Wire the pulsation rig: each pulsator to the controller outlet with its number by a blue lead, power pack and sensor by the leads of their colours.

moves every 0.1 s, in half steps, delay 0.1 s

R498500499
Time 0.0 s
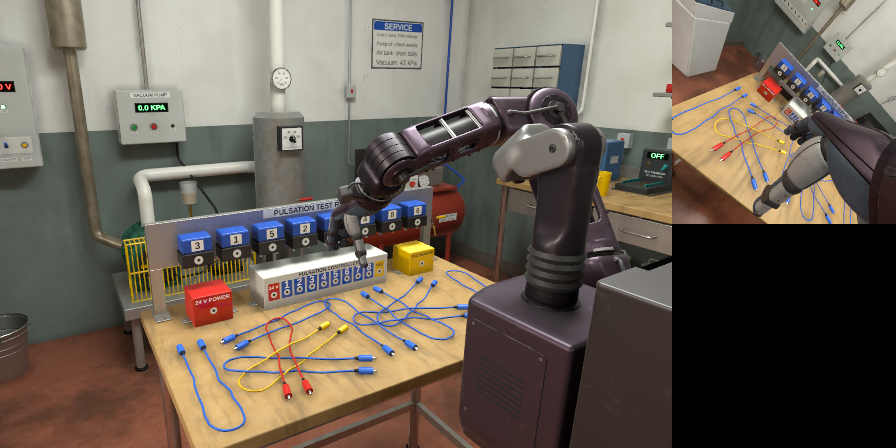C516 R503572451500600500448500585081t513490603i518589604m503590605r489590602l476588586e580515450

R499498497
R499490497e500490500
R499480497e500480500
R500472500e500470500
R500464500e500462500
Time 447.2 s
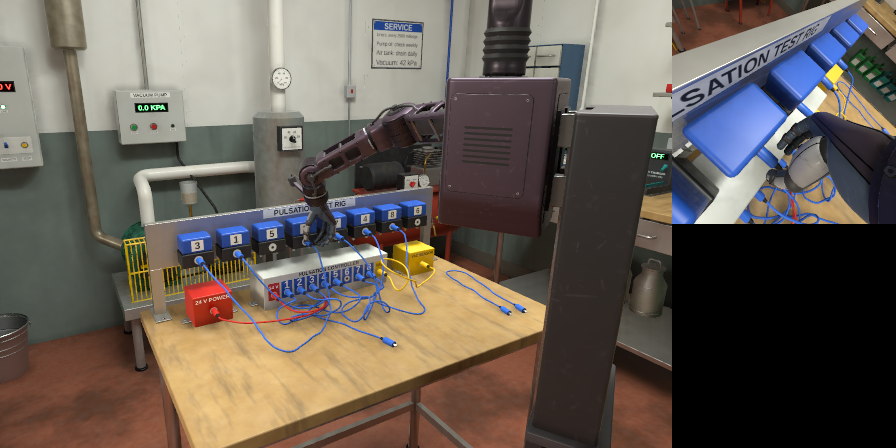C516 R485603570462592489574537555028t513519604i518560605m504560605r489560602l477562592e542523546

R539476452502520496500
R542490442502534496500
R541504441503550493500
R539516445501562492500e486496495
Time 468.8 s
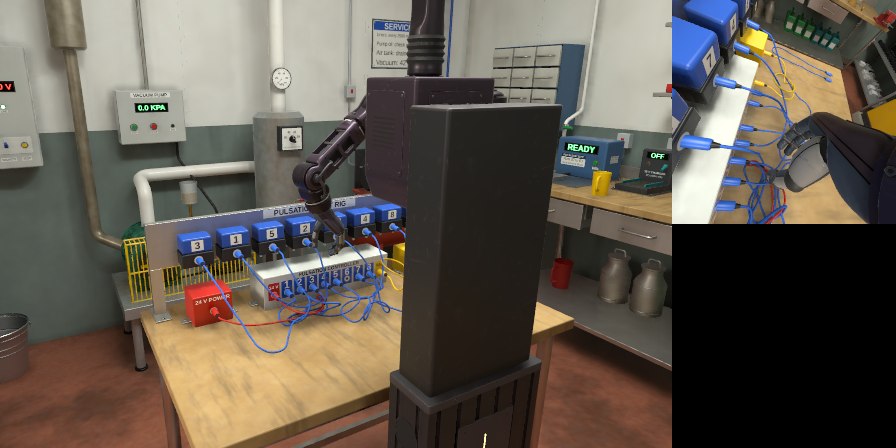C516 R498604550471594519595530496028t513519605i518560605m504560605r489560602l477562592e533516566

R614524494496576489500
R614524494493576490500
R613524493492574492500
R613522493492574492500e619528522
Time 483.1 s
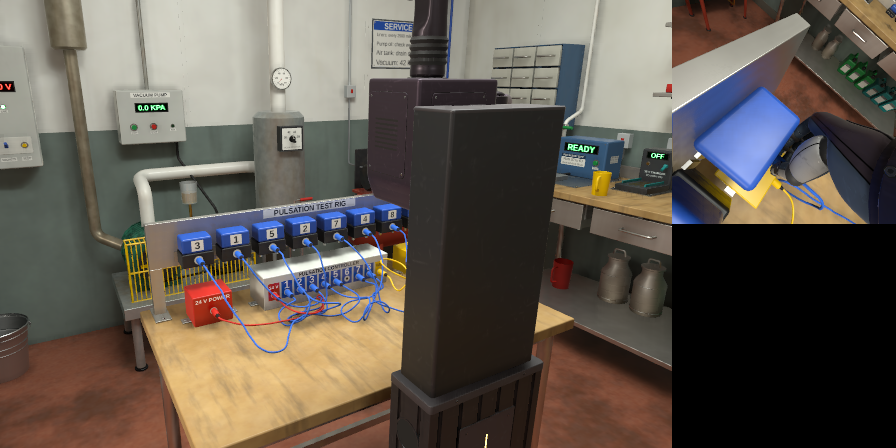C516 R569607622461592490576538552007t512528605i517548606m502547606r490543602l477542592e603522568

R504500486
hold
hold
hold
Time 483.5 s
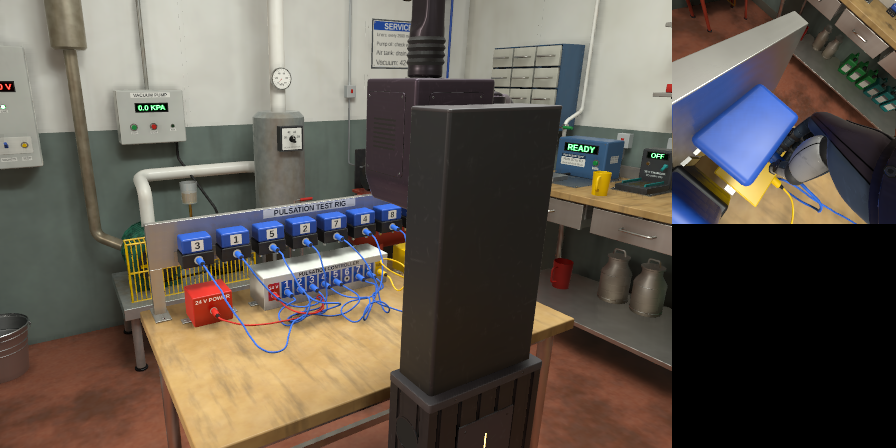C516 R569607622461592491576538553007t514528605i518549606m503547605r490542602l477542592e605522568

R500498496500500500500 B500500500
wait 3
R499498497
hold
hold
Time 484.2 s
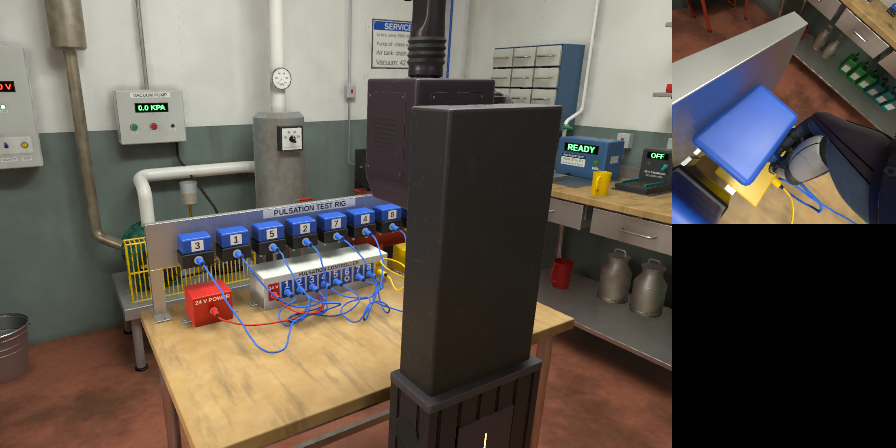C516 R569607622461592491576538553007t514528605i518549606m503547605r490542602l477542592e604522568

hold
Ri498476488m502487494l500499500
Rt504534482i499481491m501491495r500499499l499502500
Rt501516493i499494496m499501498r500504499l499507501
Rt499496499i500508499m499509499r499515501l499517500
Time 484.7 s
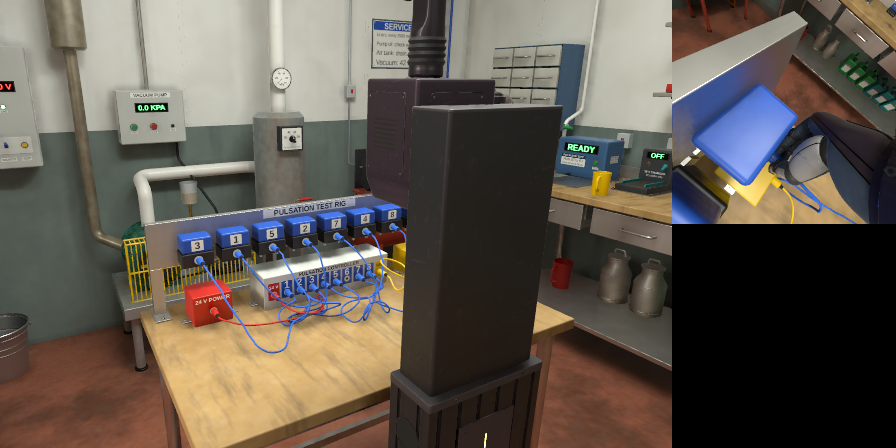C516 R569607622461592491576538553008t514528605i516549606m505548606r490542602l476543592e604522568

Rt499491500i501510500m500512500r499518501l500516500
Rt499489501i501510500m500511501r500513500l501511499
Ri501506500m499505500r501506500l501506499
Rt500497500i501501500
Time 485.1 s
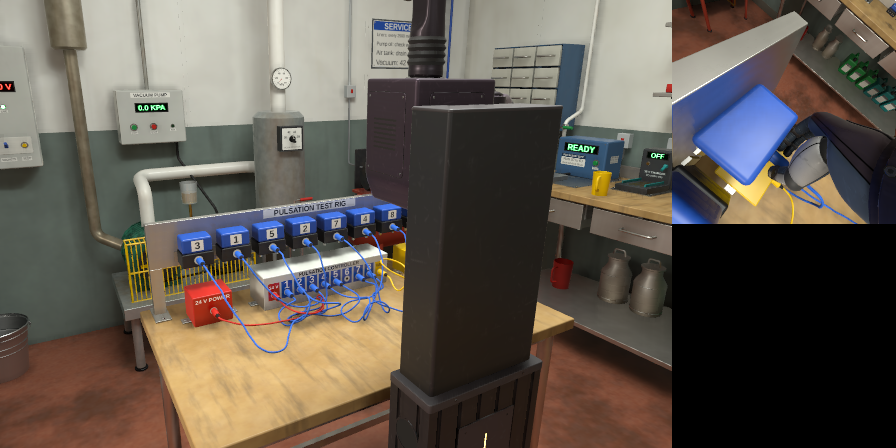C516 R569607622461592491576538552028t512520605i517560605m504560605r489559602l476560592e604522568

Rm500499500
R502496496t500501500i500499500
R506494492
R512488488
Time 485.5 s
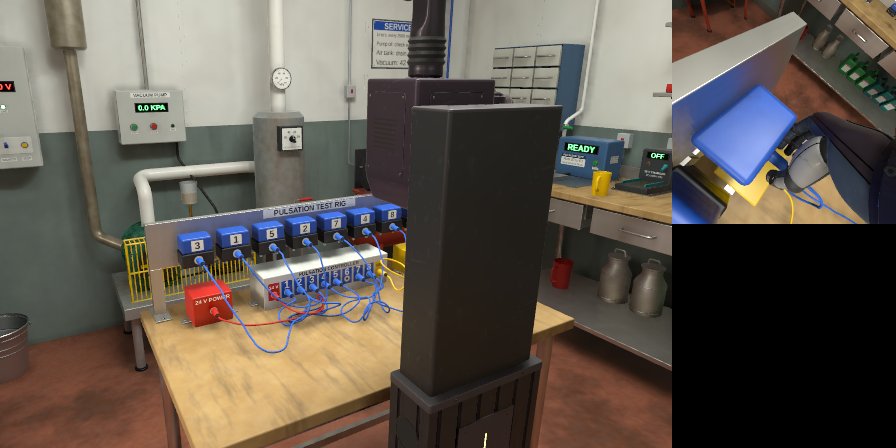C516 R570606621461592491576538552028t512519605i518559605m503560605r490560602l477562591e605522567

R517478486
R525472474499504497500
R533470460501512498500
R539480447502526496500
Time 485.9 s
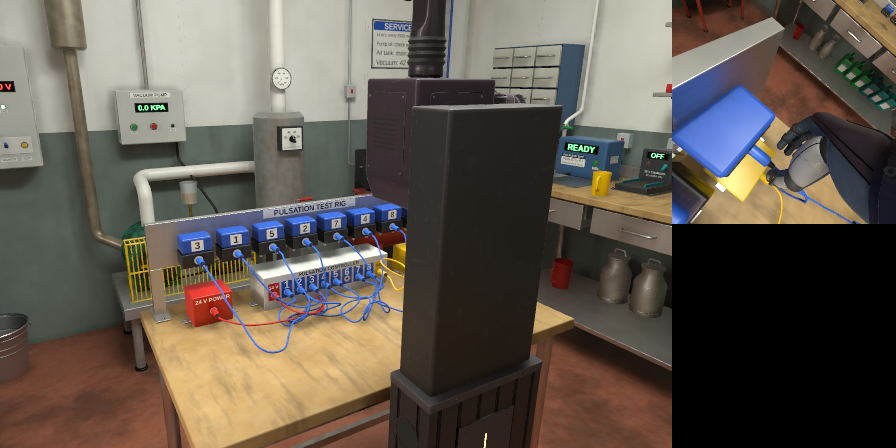C516 R575602616462592492579537550028t512519605i518559605m503560605r490560602l477562591e613519563

R542494440502540495500
R539510441503552493500
R538520445502562490500
R539524447500570489500
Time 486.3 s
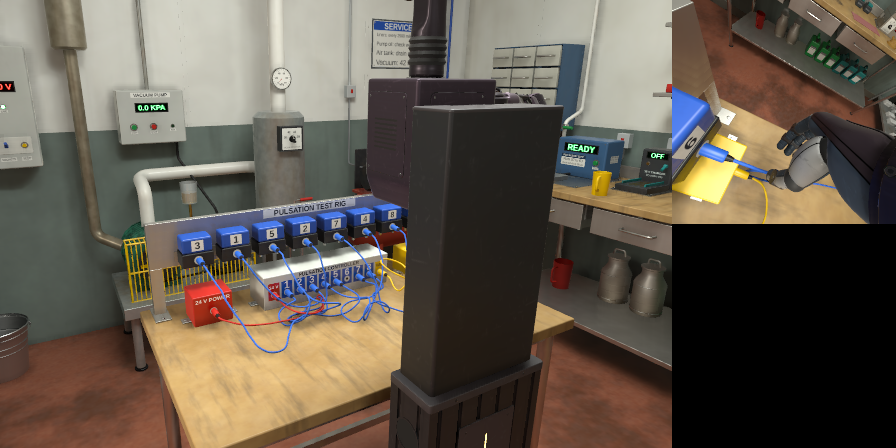C516 R584603605466594508593532519028t512519605i518559605m503560605r490560602l477562591e620520558

R538524449500572489500
R537524451499572488500e493506506
R537524451497570488500
R536524453497572488500
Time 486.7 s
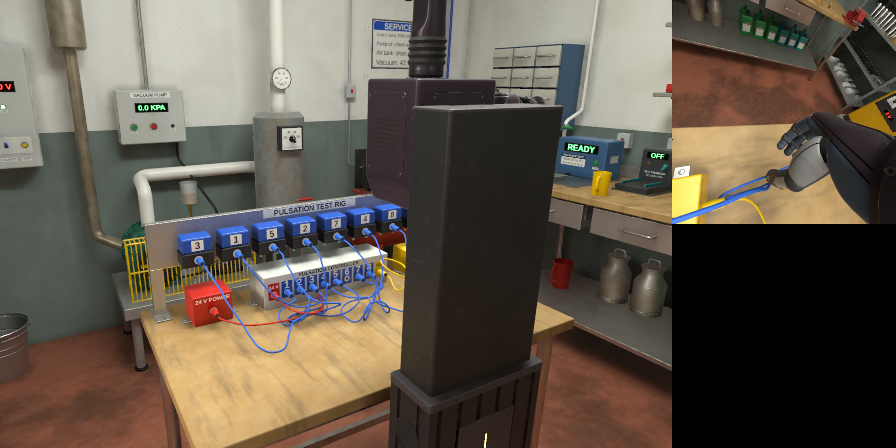C516 R593608595482596521592524469028t512519605i518559605m503560605r490560602l477562591e619521558

R537526451496572489500
R536524453493570490500
R536524453492570492500
R538524454491572491500
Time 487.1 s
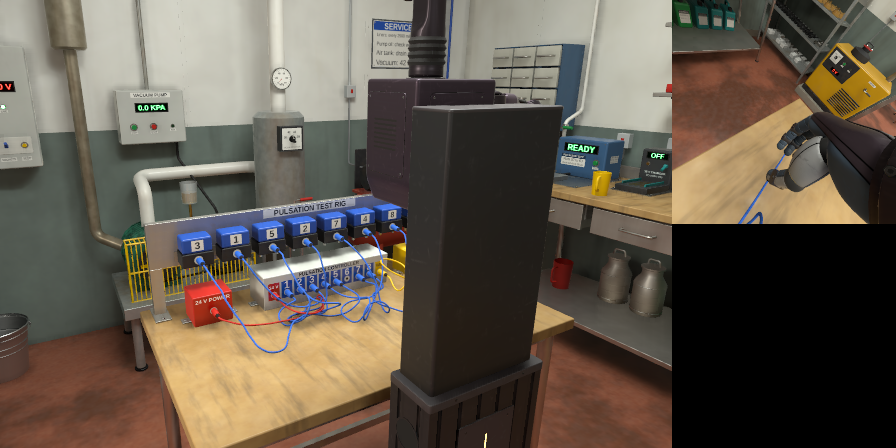C516 R601614585500598522565516426028t512519605i518559605m503560605r490560602l477562591e620524558

R538524454490572493500
R537524455491570496500
R537524455491570496500
R540524454488572497500
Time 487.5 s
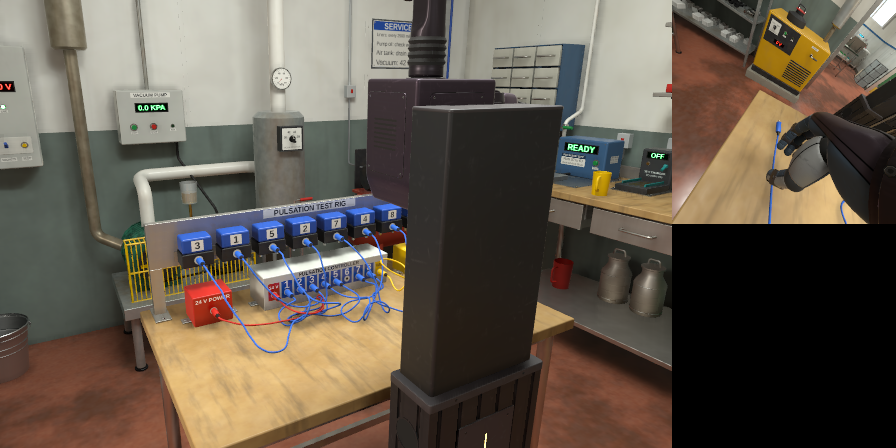C516 R610619575513599511519508402028t512519605i518559605m503560605r490560602l477562591e622527555

R540526454489572500500
R541524457488570501500
R541524457490570502500
R539524456490568502500
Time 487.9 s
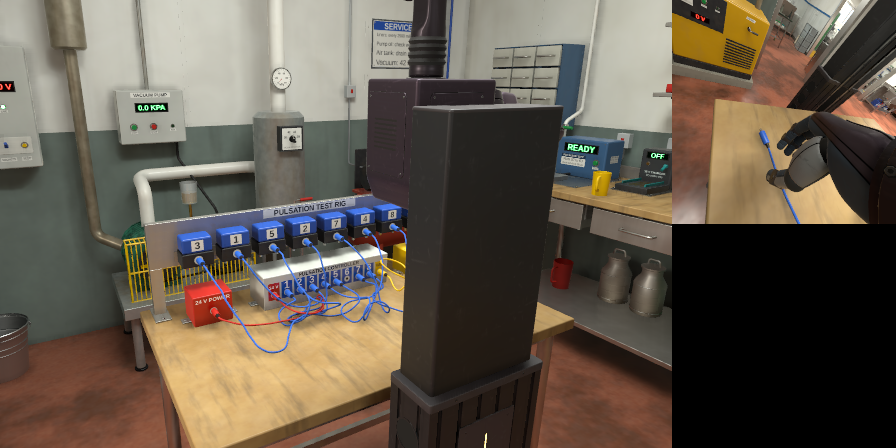C516 R619625566514599494467500406028t512519605i518559605m503560605r490560602l477562591e625530552

R537526455491566505500
R528528458493556506500
R517532462494546504500
R502530470497530503500
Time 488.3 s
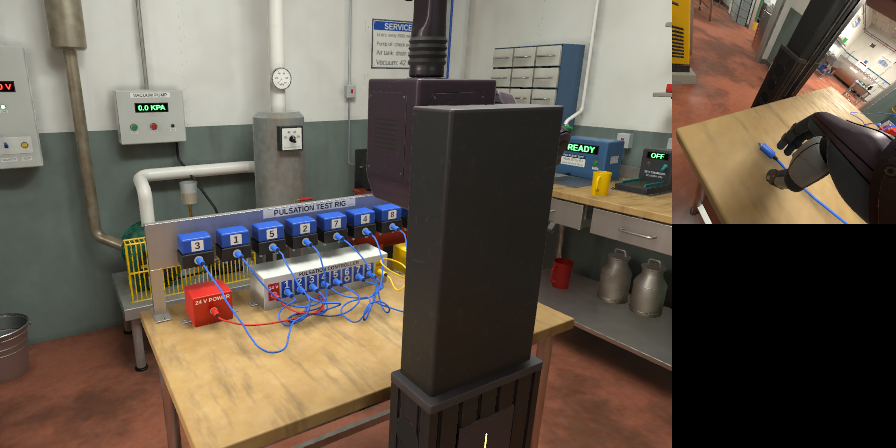C516 R626631557507598484431493428028t512519605i518559605m503560605r490560602l477562591e627535548

R495526478499516502500e489518504
R491518485e491514505
R492510494e494510504
R495504496500500500500
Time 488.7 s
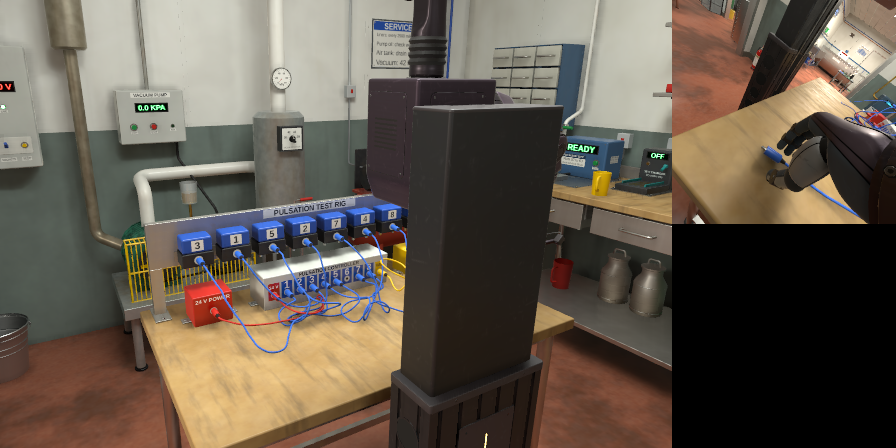C516 R625636554505598483426492433028t512519605i518559605m503560605r490560602l477562591e625538549

hold
hold
R493502497
R488508492
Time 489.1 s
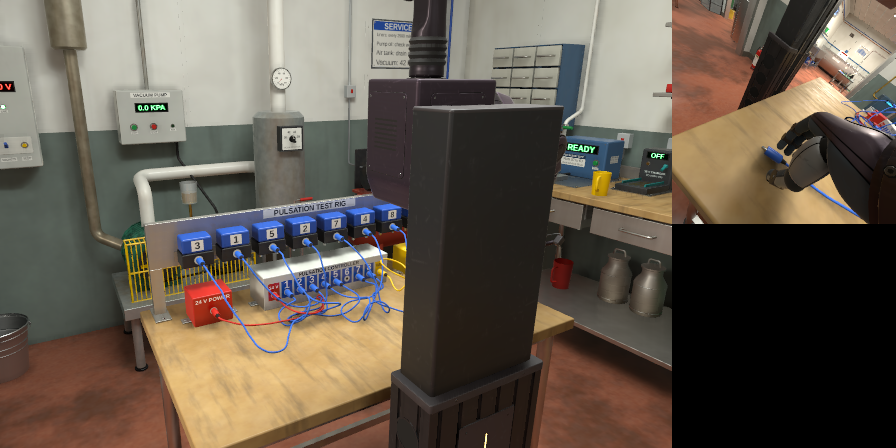C516 R625636553505598483426492433028t512519605i518559605m503560605r490560602l477562591e625538549

R481520485
R474528480500502500500
R475532482
R483528488
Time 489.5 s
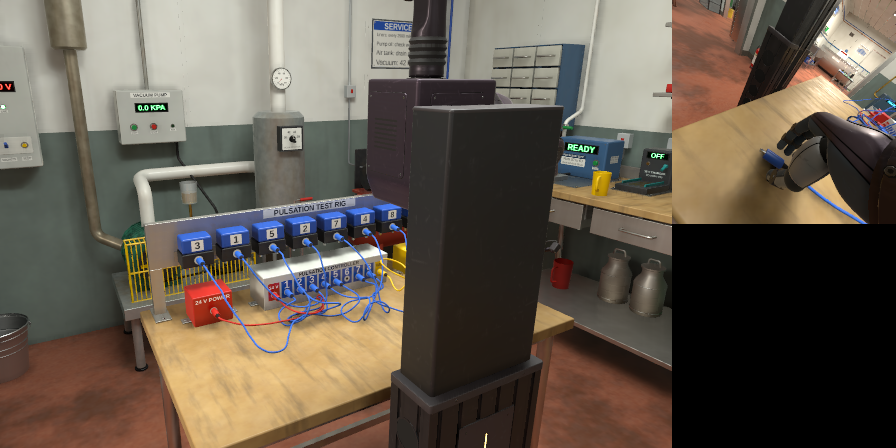C516 R620642550505598483426492434028t512519605i518559605m503560605r490560602l477562591e624541549

R490520493
R494512495
hold
hold
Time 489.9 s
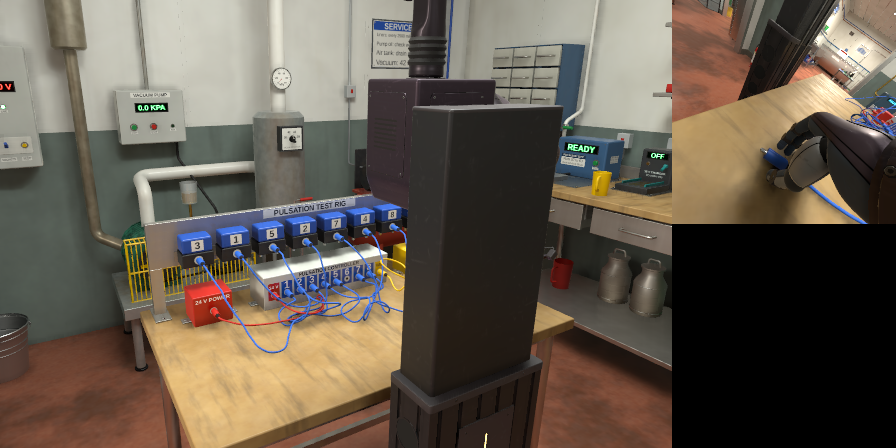C516 R619644549505598483426492434028t512519605i518559605m503560605r490560602l477562591e622544549

hold
Rt500505500i500495500m500495500r500495500l500495500
hold
R499502497t500505500i500495500m500495500r500494500l500495500
Rt500506500i500495500m500494500r500494500l500495500
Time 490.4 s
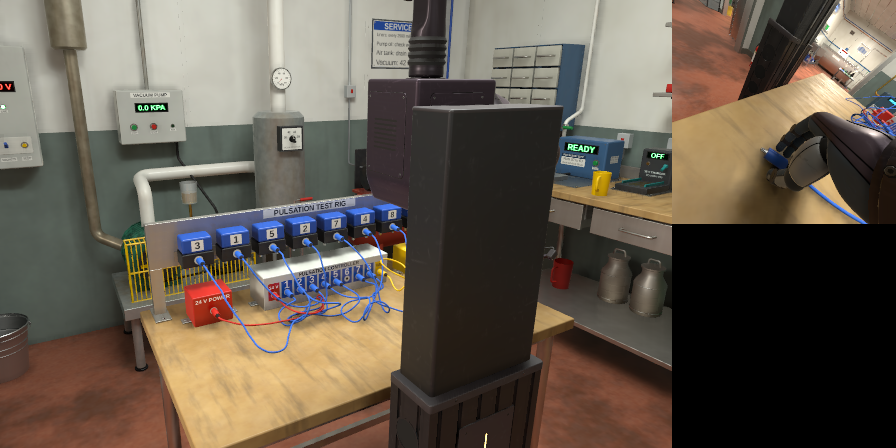C516 R620644549505599484426493434022t512520605i518555605m503555605r490555602l477557591e622543549

Ri500495500m500495500r500494500l500495500
Rt501507500i500495500m500494500r500494500l500495500
Rt501507500i500495500m500494500r500494500l500495500
Rt500508500i500495500m500494500r500494500l500495500
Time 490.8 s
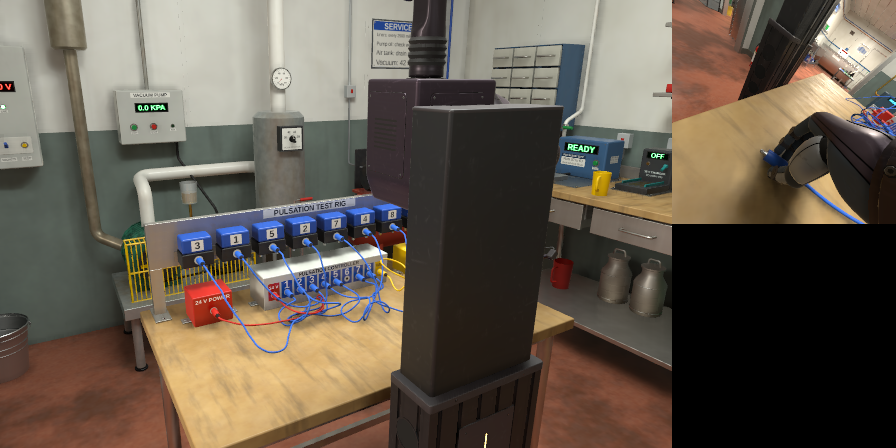C516 R620644549505599484426493434012t512524605i518549606m503548606r490548603l477551592e622543549

Rt500503499m500499499r500494500l500495500
Rt501510497i499496498m500498498l500494500
Rt501517494i499493497m500496497
Rt502523492i499491496m500495498r500497498
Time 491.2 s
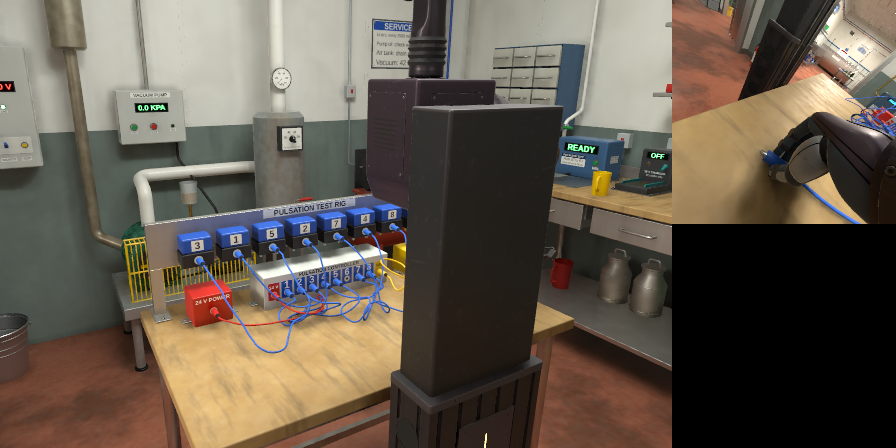C516 R620644549505599483426492434009t513526605i517548606m503547605r490543603l477544592e622544549

Rt502521493
Rm501494498
Rt502521493i500490496l500499500
hold
hold
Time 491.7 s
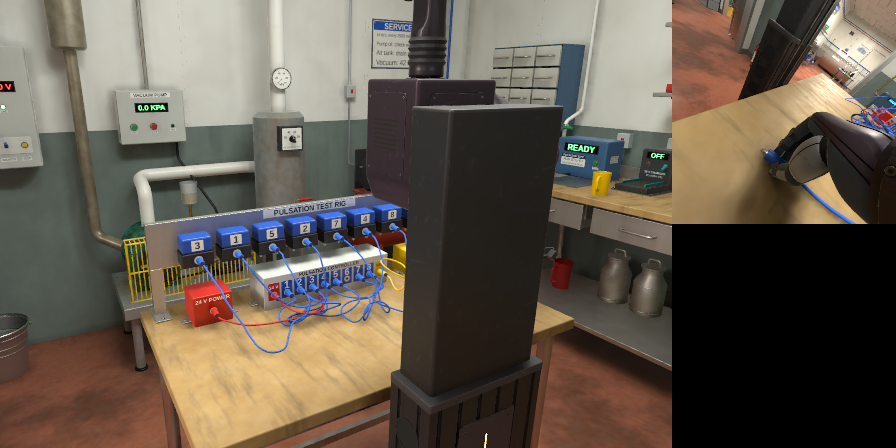C516 R619644549505599483426492434009t513526605i518548605m504547606r489542602l477543592e622544549

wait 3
R499500497
R497498497
R497492497
R494482499500496500500t501518494i499490497
R486472498501490498500t500516495i499491497m500495498r500499500
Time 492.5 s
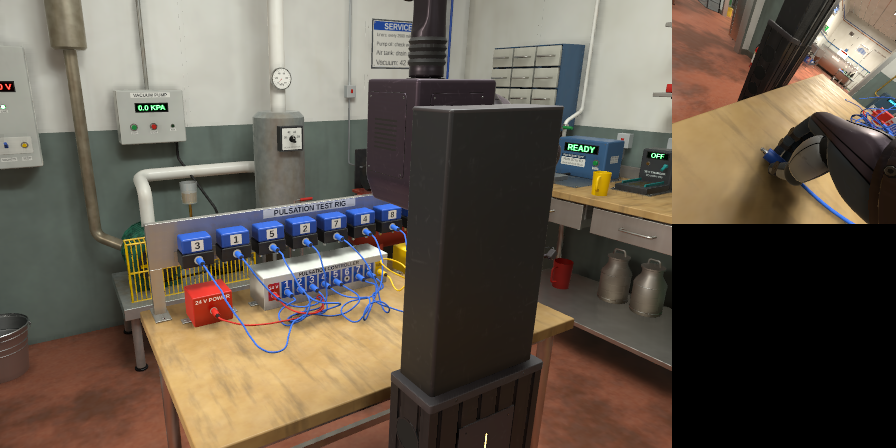C516 R619643549505598483426492433009t514527605i518549606m504547606r489542602l477543592e623542549

R470466500501476498500
R452462499503460499500l500499500
R435464497503446499500r501498499
R423466496503436497500
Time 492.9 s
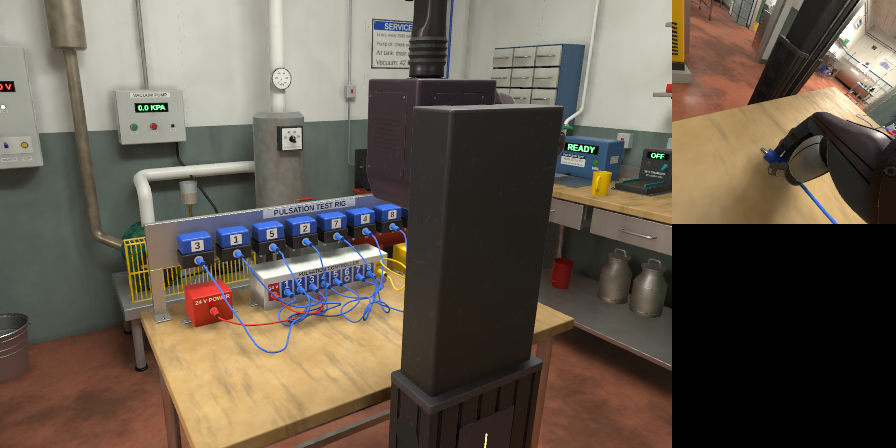C516 R610636549510599487447494415009t514526605i518549606m504547606r489542602l477542592e624534551

R418468498503430497500t500517495m500494498e479490523
R416468497505426498500t501519493i499490496e471502526
R416470497505426498500t501521493i499488496m500493497e462506531
R416472497506426501500t501522492
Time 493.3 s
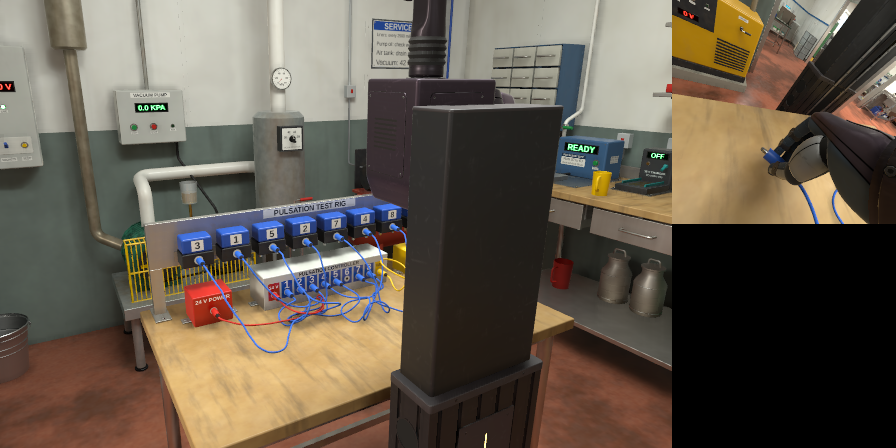C516 R593629549516599498496498400008t514527605i517549606m503547606r490542602l477542592e618533557

R418472498506428501500
R418470498504428500500e424504547
R418472496504428502500e416504546
R418472496505428504500t500516495i500490497m501495498r500499500e405494545
